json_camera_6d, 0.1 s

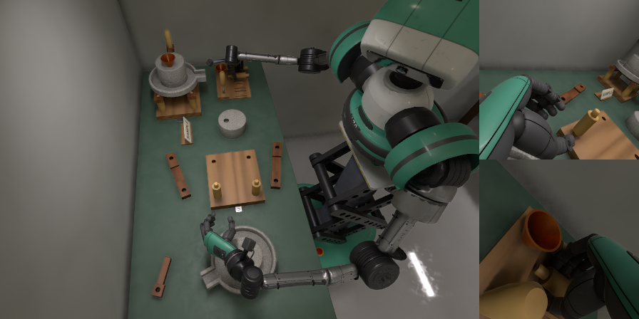R -23 -420 1426, 20 53 83, -11 -83 55, 36, tips 15 20 125, 21 73 125, 4 70 125, -12 74 121, -27 76 109. L -56 180 869, 9 -49 86, 99 13 -3, 36, tips 15 -21 125, 21 -72 125, 4 -72 125, -12 -73 122, -28 -75 110. Base. Camera 976, 0 -56 -83
{"right": {"position": [-0.023, -0.420, 1.426], "rotation": [-0.975, 0.197, 0.105, -0.108, -0.826, 0.553], "gripper": 0.036, "thumb": [0.015, 0.020, 0.125], "index": [0.021, 0.073, 0.125], "middle": [0.004, 0.070, 0.125], "ring": [-0.012, 0.074, 0.121], "little": [-0.027, 0.076, 0.109]}, "left": {"position": [-0.056, 0.180, 0.869], "rotation": [0.095, -0.860, -0.502, 0.991, 0.127, -0.031], "gripper": 0.036, "thumb": [0.015, -0.021, 0.125], "index": [0.021, -0.072, 0.125], "middle": [0.004, -0.072, 0.125], "ring": [-0.012, -0.073, 0.122], "little": [-0.028, -0.075, 0.110]}, "base": [0.000, 0.000, 0.000]}

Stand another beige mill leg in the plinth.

{"right": {"position": [-0.022, -0.418, 1.428], "rotation": [-0.974, 0.200, 0.104, -0.109, -0.821, 0.560], "gripper": 0.025, "thumb": [0.015, 0.026, 0.125], "index": [0.021, 0.063, 0.125], "middle": [0.004, 0.068, 0.126], "ring": [-0.012, 0.064, 0.121], "little": [-0.027, 0.066, 0.109]}, "left": {"position": [-0.056, 0.179, 0.869], "rotation": [0.095, -0.860, -0.501, 0.991, 0.127, -0.032], "gripper": 0.036, "thumb": [0.015, -0.021, 0.125], "index": [0.021, -0.072, 0.125], "middle": [0.004, -0.072, 0.125], "ring": [-0.012, -0.073, 0.122], "little": [-0.028, -0.076, 0.109]}, "base": [0.000, 0.000, 0.000]}
